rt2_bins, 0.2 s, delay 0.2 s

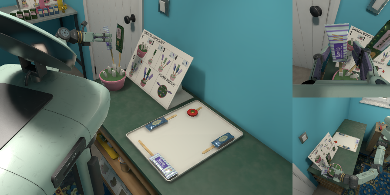R 960 222 252, 75 -59 -28, -49 -79 37, 66. Base. Camera -305 -457 923, 75 26 -61, 33 -94 0

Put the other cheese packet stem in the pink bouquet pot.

0 107 126 130 141 127 126 114 128 128 128
